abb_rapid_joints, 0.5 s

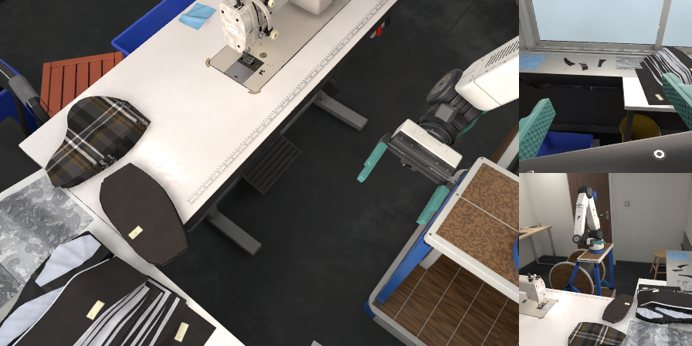R joints 96 9 147 79 87 9, 420 -340 1034, 99 5 -13, 8 -97 25, 110. Camera 801 -283 1723, -35 -33 -88, -64 77 -4
MoveAbsJ [96.4,9.2,146.7,78.6,87.2,9.5], vmax, fine, tool0;
g_MoveTo 110.0;

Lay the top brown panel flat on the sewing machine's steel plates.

MoveAbsJ [88.6,15.1,139.6,88.3,75.8,15.7], vmax, fine, tool0;
g_MoveTo 88.1;
